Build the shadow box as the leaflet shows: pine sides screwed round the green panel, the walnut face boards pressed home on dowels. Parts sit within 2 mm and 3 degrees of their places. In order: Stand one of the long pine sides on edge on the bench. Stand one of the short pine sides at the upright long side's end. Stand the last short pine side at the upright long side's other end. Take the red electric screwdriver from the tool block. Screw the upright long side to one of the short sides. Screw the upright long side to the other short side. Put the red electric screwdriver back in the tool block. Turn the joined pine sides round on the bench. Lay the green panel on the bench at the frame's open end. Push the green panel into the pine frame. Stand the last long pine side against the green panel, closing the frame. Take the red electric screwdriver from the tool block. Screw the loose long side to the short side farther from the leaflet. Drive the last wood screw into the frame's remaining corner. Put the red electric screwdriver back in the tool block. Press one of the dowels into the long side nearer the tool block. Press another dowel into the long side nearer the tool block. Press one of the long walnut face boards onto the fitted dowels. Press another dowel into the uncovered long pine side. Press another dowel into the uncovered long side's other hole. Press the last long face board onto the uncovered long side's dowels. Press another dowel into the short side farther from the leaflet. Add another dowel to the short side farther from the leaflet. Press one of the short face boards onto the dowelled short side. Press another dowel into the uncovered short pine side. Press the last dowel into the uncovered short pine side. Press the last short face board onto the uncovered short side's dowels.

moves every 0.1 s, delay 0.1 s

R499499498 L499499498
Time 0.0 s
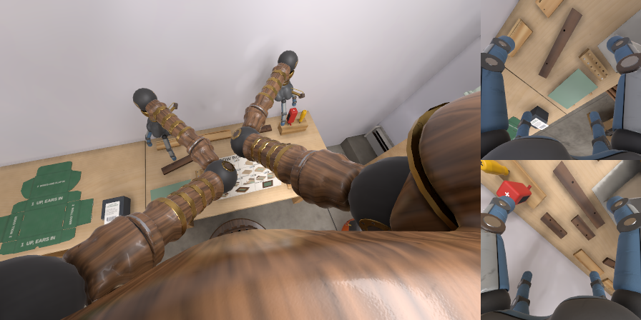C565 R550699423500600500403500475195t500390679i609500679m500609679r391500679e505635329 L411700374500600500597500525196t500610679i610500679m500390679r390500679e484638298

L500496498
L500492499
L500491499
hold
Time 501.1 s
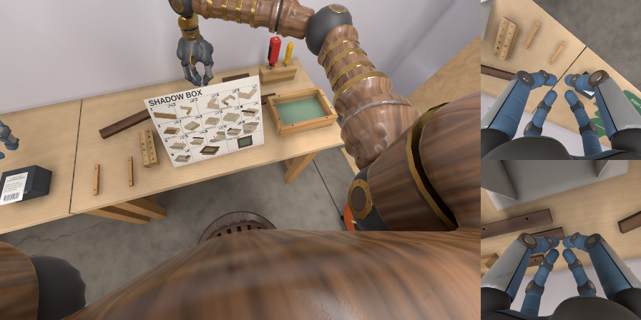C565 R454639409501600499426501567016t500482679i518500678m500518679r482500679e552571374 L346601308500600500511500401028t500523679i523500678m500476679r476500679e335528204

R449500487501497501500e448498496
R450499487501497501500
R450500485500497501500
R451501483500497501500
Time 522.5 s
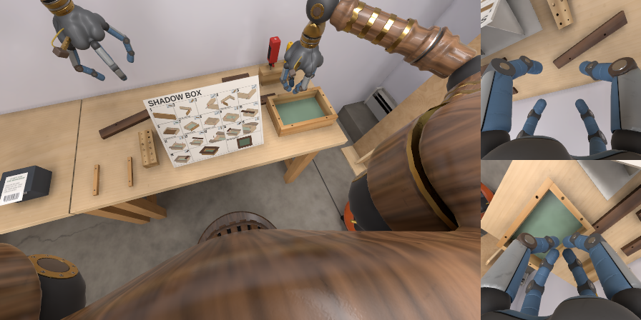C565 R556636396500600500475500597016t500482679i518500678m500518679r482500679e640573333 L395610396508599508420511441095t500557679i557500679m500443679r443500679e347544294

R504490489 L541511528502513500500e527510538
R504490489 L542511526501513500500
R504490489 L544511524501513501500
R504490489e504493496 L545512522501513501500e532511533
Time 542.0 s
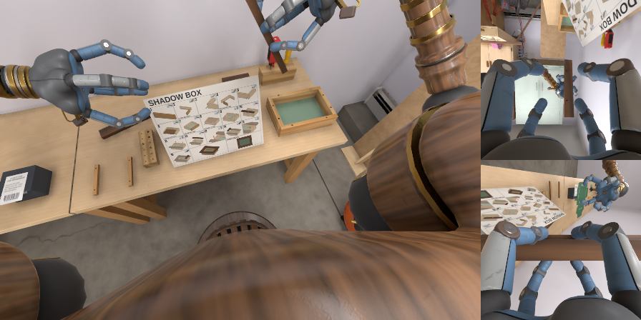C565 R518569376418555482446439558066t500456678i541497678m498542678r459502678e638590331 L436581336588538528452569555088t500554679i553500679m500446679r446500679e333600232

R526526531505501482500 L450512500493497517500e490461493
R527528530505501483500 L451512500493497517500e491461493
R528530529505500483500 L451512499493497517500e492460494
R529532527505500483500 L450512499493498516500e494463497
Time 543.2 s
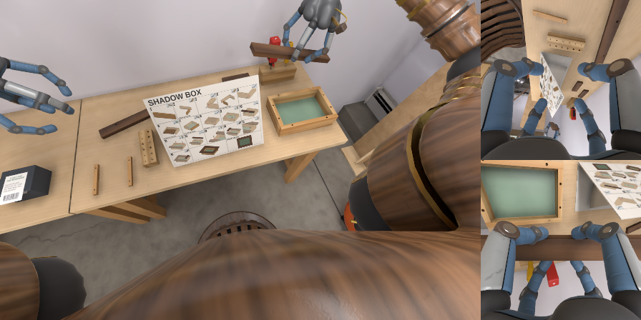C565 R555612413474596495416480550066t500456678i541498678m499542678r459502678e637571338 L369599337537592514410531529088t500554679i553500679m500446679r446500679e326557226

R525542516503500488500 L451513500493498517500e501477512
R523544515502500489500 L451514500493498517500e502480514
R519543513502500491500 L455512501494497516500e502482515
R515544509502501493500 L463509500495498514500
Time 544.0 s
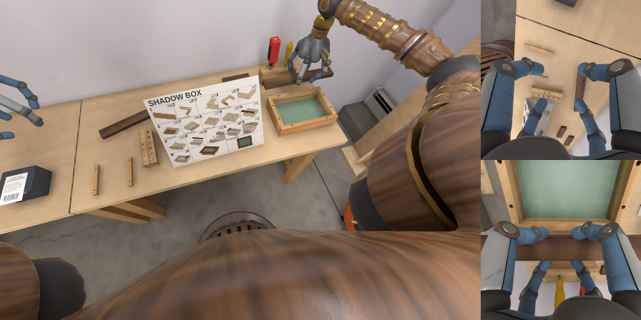C565 R572652425499600500414499550066t500456678i541498678m499542678r459502678e633581340 L335609337500600500402500521088t500554679i553500679m500446679r446500679e327545232

R500518498
R500508498
hold
hold
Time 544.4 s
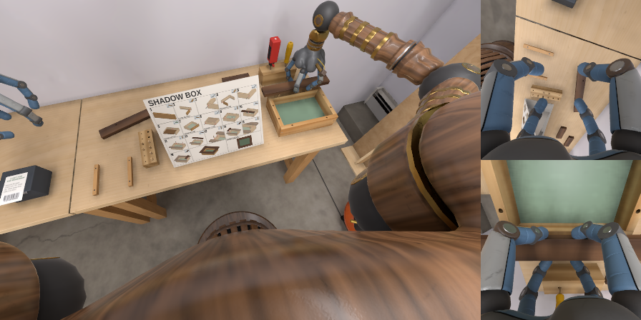C565 R572658425499600500414499550066t500456678i541498678m499542678r459502678e632584339 L335609337500600500402500521088t500554679i553500679m500446679r446500679e327545232

hold
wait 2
L502499500
hold
hold
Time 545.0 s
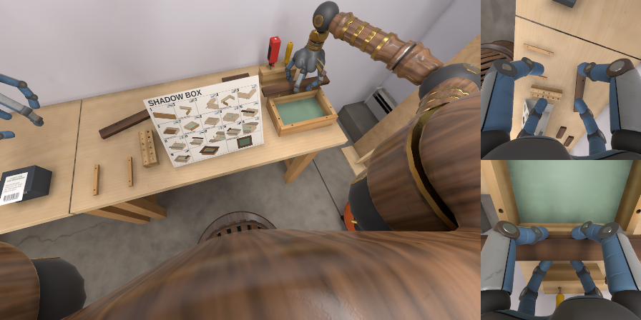C565 R572658425499600500414499550066t500456678i541498678m499542678r459502678e633584339 L336609337500600500402500521088t500554679i553500679m500446679r446500679e327545232

hold
R500500499
R500502500
R501503500
R501504500499500500500
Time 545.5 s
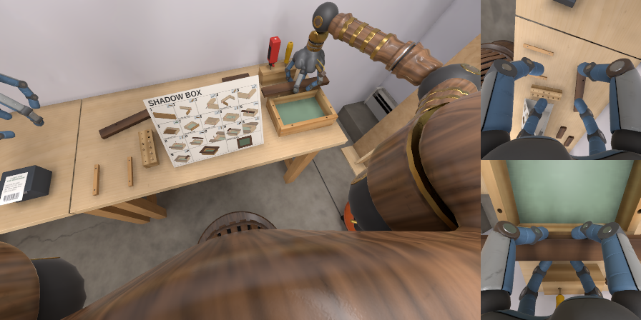C565 R572659425499600500414499550066t500456678i541498678m499542678r459502678e632585339 L336609337500600500402500521088t500554679i553500679m500446679r446500679e327545232

R501503500
R500502499
R500501499
hold
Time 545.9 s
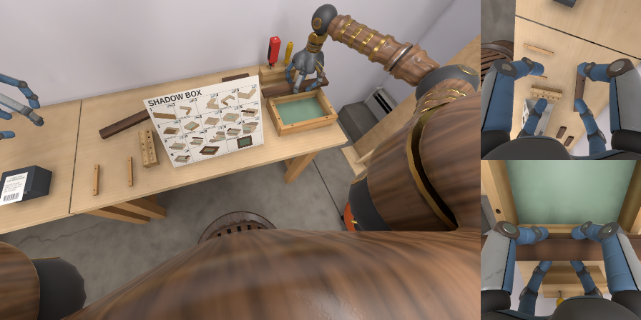C565 R572661425499600499414500550066t500456678i541498678m499542678r459502678e632586340 L336609337500600500402500521088t500554679i553500679m500446679r446500679e327545232

hold
R501499499
R501500499
R501502499
R500503499
R500503499
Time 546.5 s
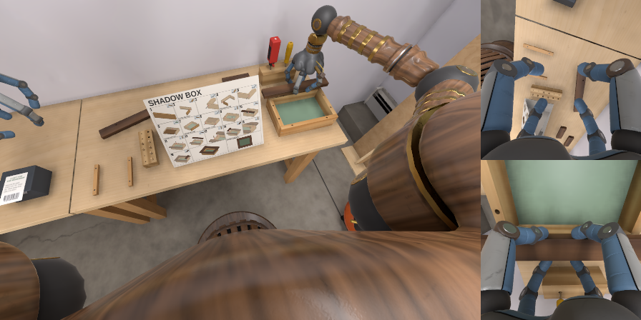C565 R572662425499600499414500550066t500456678i541498678m499542678r459502678e632586339 L336609337500600500402500521088t500554679i553500679m500446679r446500679e327545232

R500502499
R501502499
R501503499
hold
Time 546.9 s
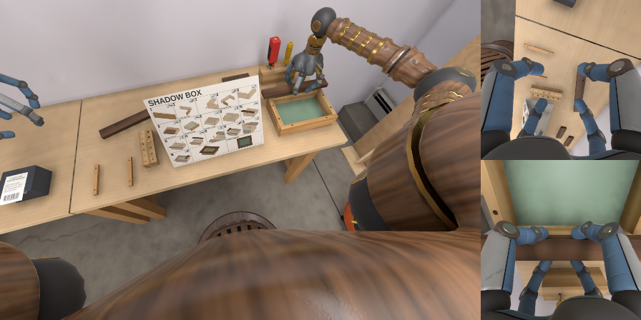C565 R572663426499600499414500550066t500456678i541498677m499542678r459502678e631587340 L336609337500600500402500521088t500554679i553500679m500446679r446500679e327545233

hold
R493502497t500509497i489504497m504489497r513496496
R487502495501500499500t500503499i496503499m503496499r504497499
R489501495t500499500i501501500m500501500r500499500
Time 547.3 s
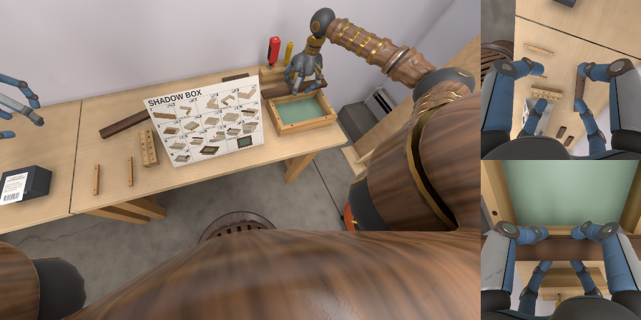C565 R571663425499600499414500551066t500456678i541497677m498542678r459503678e631587340 L336609337500600500402500521088t500554679i553500679m500446679r446500679e327545233

R495499497t500499500i502502500m501502500r499499500
R499497498t500498500i503502500m501503500r499499500
R500494499t500498500i502502500m501503500r499499500
R501489499t500494500i507502500m501507500r494499499e500492502
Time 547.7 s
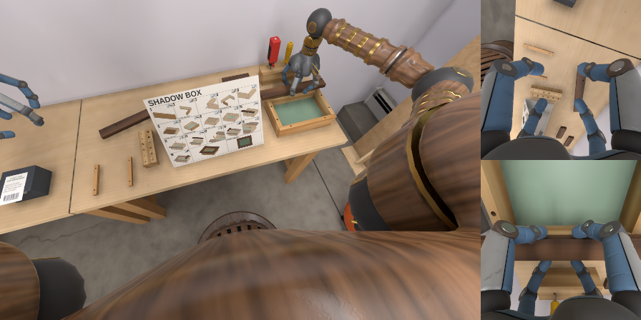C565 R569662424500600500414500550072t500453678i544497678m498545678r456503679e631587340 L336609337500600500402500521088t500554679i553500679m500446679r446500679e327545232

R501485497t500494501i509503501m501507501r491498500e501490502
R500485490i508503501m501505501r492498500e504493498
R499489483i504501501m501503501r496498501
R502494479
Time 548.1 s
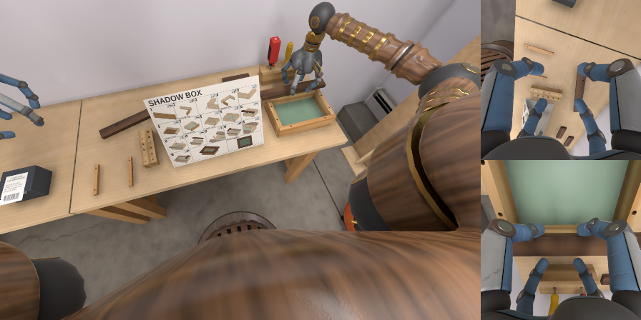C565 R568657422500600500414500551084t500448679i552500678m499551679r448501678e632584339 L336610337500600500402500521088t500554679i553500679m500446679r446500679e327545232

R505499478
R506501482
R504503488
R501505493
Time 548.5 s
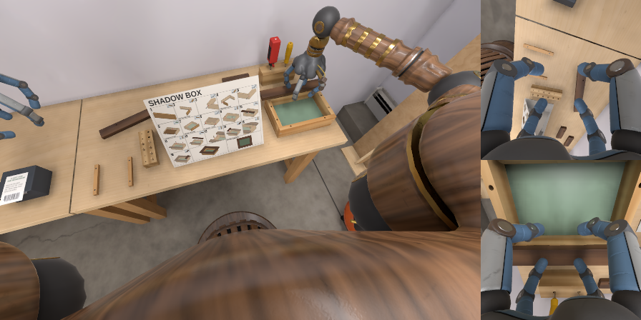C565 R570657413500600500414500550085t500447679i553500679m500552679r447500679e638586333 L336609337500600500402500521088t500554679i553500679m500446679r446500679e327545233

R501507497
R501509498
R501512497e498504501
R502515496e498504501
